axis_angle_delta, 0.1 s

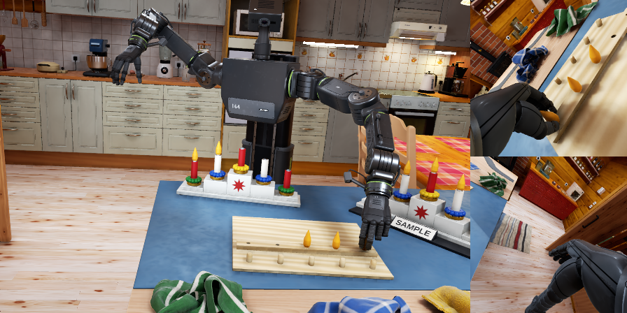R 493 -282 337, 0 0 -100, 100 0 0, 81, tips 13 -10 103, 18 89 104, 3 90 105, -11 90 102, -24 88 86. L 631 531 38, 0 0 -100, -99 -13 0, 10, tips 13 -29 104, 21 -51 105, 5 -52 105, -9 -34 54, -18 -33 48. Base. Camera 1595 601 480, -88 -39 -26, -42 90 7

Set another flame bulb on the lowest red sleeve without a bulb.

right position: 0.0 0.0 0.0
left position: -0.3 -0.3 2.3; rotation: -0.04 0.07 -1.00 1.0; gripper: 0.0; thumb: 0.1 -1.4 -0.5; index: -0.1 0.7 -0.2; middle: 0.0 0.7 -0.3; ring: 0.0 0.0 -0.1; little: 0.1 0.0 -0.2
base: 0.0 0.0 0.0
